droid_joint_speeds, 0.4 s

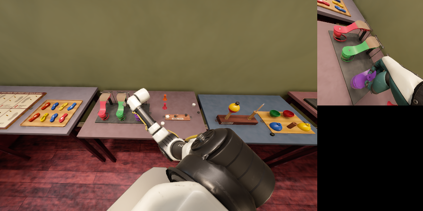R joints 22 11 90 5 -75 9, 556 -317 151, 0 0 -100, 99 -17 0, 10, tips 14 29 124, 15 63 125, 7 45 63, -10 42 56, -22 42 51. Torso joints 434. Base. Head -44 46. Camera 50 -60 758, 49 -48 -73, -69 -72 0

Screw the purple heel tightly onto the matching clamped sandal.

[-0.09, 0.02, 0.14, 0.01, -0.05, 0.02, 0.75, 0.001, -0.020, 0.000, -0.002, 0.024, 0.001, -0.001, 0.000, 0.018, 0.001, -0.003, 0.014, 0.000, -0.004, 0.010, 0.000, 0.000, 0.000, 0.000, 0.00, 0.00]
